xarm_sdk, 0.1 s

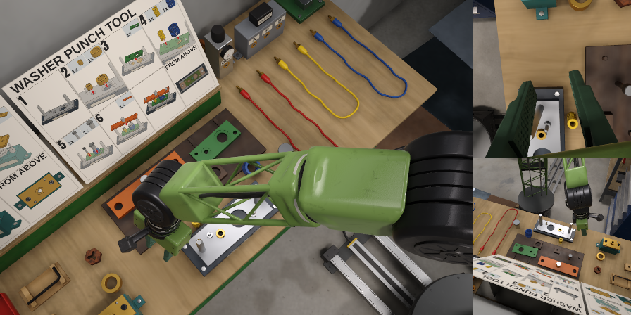R 1038 219 151, 7 30 -95, 97 -24 0, 38. Camera 817 308 1118, 15 -34 -93, -92 -39 0
arm.set_servo_cartesian([1037.8, 219.0, 151.4, -179.9, -18.1, 75.8])
arm.set_gripper_position(308)

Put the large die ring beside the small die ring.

arm.set_servo_cartesian([1058.1, 239.9, 139.6, -180.2, -14.1, 83.9])
arm.set_gripper_position(481)
